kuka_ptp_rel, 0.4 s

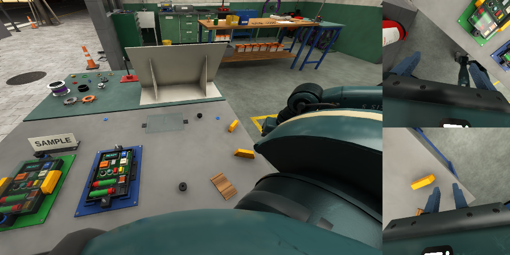R joints 67 129 -86 140 -92 70 71, 169 -447 83, 1 -1 -100, -85 -52 0, 29. L joints -24 119 26 97 116 -85 19, 421 416 238, 0 0 -100, 0 -100 0, 110. Torso joints 398. Base. Head -37 44. Camera 95 -50 479, 58 -43 -69, -60 -80 0

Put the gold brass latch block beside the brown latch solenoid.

R: PTP_REL {A1 0.02, A2 0.04, A3 -0.14, A4 -0.15, A5 0.03, A6 -0.11, A7 -0.23}
L: PTP_REL {A1 0.08, A2 0.08, A3 0.03, A4 0.14, A5 0.02, A6 -0.02, A7 0.17}
SET_base({forward -3.2, left 47.8, turn_left -5.30})
